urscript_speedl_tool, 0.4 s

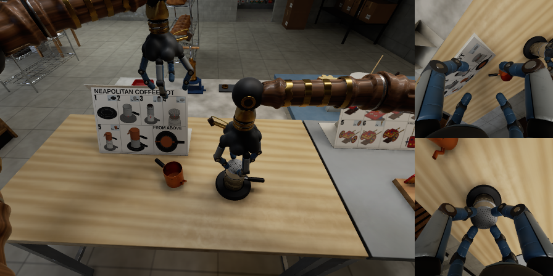R 104 536 415, 1 100 0, 98 -1 20, 51, tips 0 -35 179, 35 0 179, 0 35 179, -35 0 179. L -144 349 629, 0 100 0, 100 0 -5, 100, tips 0 60 179, 59 0 179, 0 -59 179, -59 0 179. Base. Camera 681, 0 70 71, 100 0 0

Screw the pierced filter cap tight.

speedl(in_tool([0.002, 0.000, -0.018, 0.00, 0.01, -0.10]), a=5) # right
rq_move(175) # right
set_thumb([0.000, -0.005, 0.000]) # right
set_index([0.005, -0.001, 0.001]) # right
set_middle([0.000, 0.005, 0.000]) # right
set_ring([-0.006, -0.002, 0.002]) # right
speedl(in_tool([0.000, 0.000, 0.000, 0.00, 0.00, 0.00]), a=5) # left
rq_move(124) # left
set_thumb([0.000, 0.000, 0.000]) # left
set_index([0.000, 0.000, 0.000]) # left
set_middle([0.000, 0.000, 0.000]) # left
set_ring([0.000, 0.000, 0.000]) # left
set_base([0.000, 0.000, 0.000])
